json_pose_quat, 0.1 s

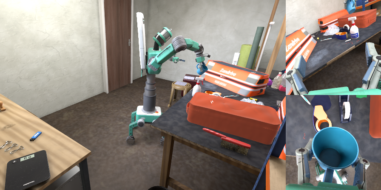R 506 -295 266, 35 -18 -92, -62 -78 -9, 71. L 384 265 215, 50 -86 -7, -86 -50 -8, 116. Base. Camera -35 -1927 685, -2 91 -41, 100 4 4
{"right": {"position": [0.506, -0.295, 0.266], "rotation": [0.025, 0.922, -0.333, 0.199], "gripper": 0.071}, "left": {"position": [0.384, 0.265, 0.215], "rotation": [0.315, 0.618, -0.391, 0.605], "gripper": 0.116}, "base": [0.000, 0.000, 0.000]}

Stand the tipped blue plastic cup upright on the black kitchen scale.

{"right": {"position": [0.489, -0.322, 0.271], "rotation": [0.052, 0.934, -0.275, 0.220], "gripper": 0.064}, "left": {"position": [0.385, 0.265, 0.215], "rotation": [0.314, 0.618, -0.392, 0.605]}}
